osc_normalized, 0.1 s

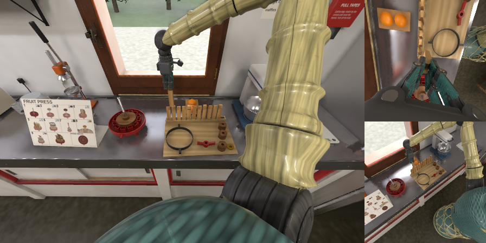R 706 -449 333, -1 -2 -100, -64 77 -1, 11. Base. Head -40 45. Camera 113 -53 753, 54 -45 -71, -64 -77 0

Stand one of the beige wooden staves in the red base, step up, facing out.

[0.091, 0.138, -0.040, -0.004, -0.006, 0.317, 1.00, 0.000, 0.000, 0.000, 0.000, 0.000]
